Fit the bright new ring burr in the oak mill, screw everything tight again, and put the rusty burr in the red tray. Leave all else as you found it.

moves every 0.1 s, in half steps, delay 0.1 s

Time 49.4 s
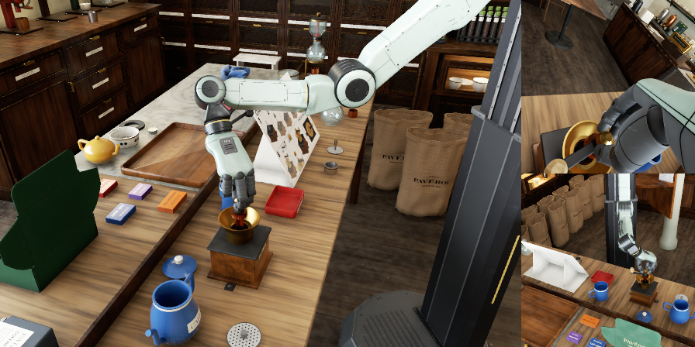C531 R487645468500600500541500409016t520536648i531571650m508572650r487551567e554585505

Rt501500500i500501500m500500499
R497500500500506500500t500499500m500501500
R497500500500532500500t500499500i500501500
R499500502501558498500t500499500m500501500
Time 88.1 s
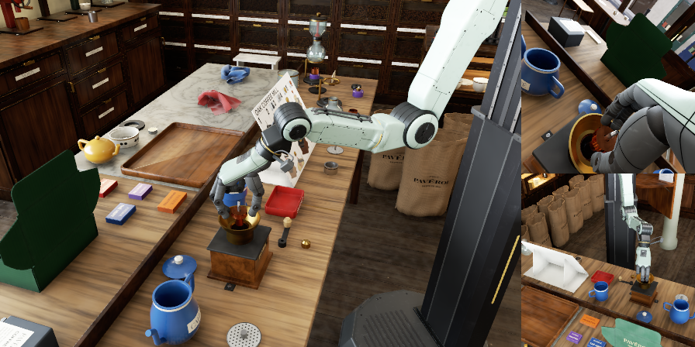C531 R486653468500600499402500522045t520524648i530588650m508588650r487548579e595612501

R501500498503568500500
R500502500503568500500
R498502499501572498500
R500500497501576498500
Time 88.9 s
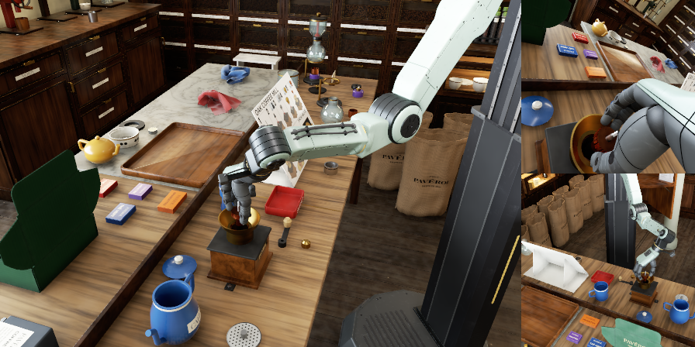C531 R486654468499600500472500596045t520524648i530588650m508588650r487548579e574596483

R502498501501558496500
R502498501501530498500
hold
hold
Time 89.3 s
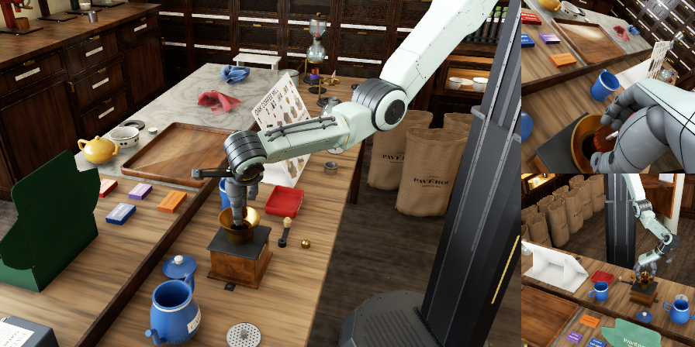C531 R486654468499600500498500600045t520524648i530588650m508588650r487548579e566589479

hold
Rt500502500i500497500m500498500
Rt500504500i500495500m500496500
Ri500495500m500496500
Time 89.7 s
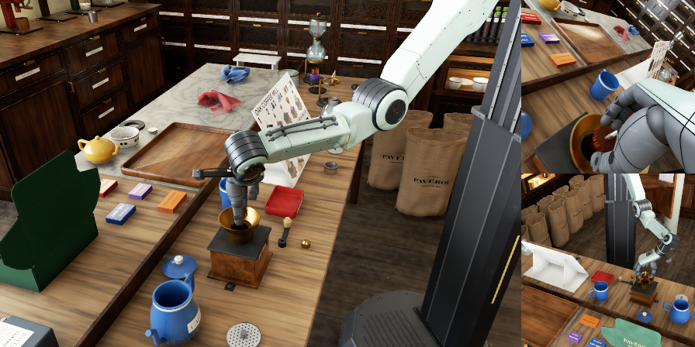C531 R486654468499600500498500600040t520526648i530584650m508586650r487548579e566589479

Rt499504500i500495500m500496500
R500498500498498499500t499503500i500495500m500496500
Rt499499500i500495500m500496500
R500500500500498500500t500498500i500500499m500496500
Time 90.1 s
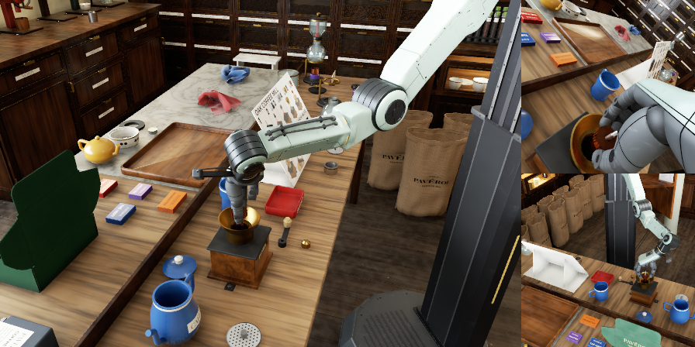C531 R486653468500600500497500600035t519528649i531581650m508582650r487548579e566589480

Rt500503500i500498500m500499500
Rt501510499i500495499m500498499r500500498
R501500498500494500500t501515497i499492498m500495498r500500496
R500500500500472500500t501511498i499494498m500496498
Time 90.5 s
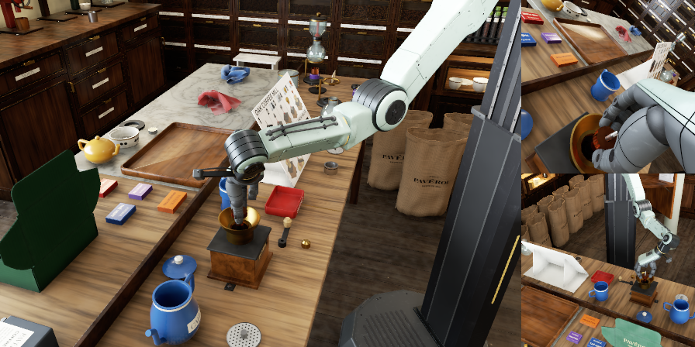C531 R486653468500600500492500600032t520530649i531580650m508581649r487549577e567589480

R500500500500448500500t501511498i499493498m500494498r500500496
R500500500500434500500i499492499r500500497
R500500500500424500500t500513497i499492498m500493498r500500497
R500500500499420502500t500514497i499491498r500501497
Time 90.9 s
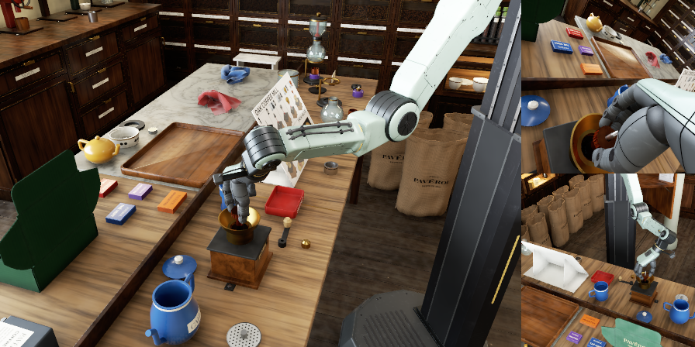C531 R486653468501600500449501586032t520529649i531580650m508581649r487549573e579601487

R500500500499422502500t500515497m500493498r500501497
R502500501500424503500r500501497
R502500501500426503500r500501497
R500500500500430500500
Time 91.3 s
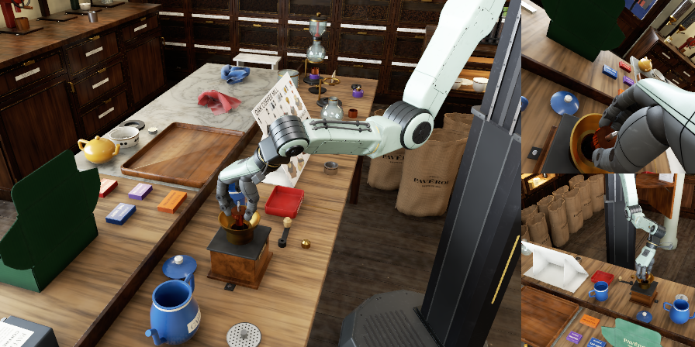C531 R486653468500600500410500544031t520529649i531579650m508580649r487550569e591610496

R499500502500434500500
R499500502497434500500r499502499
R499500502497436500500
R499500502500438500500
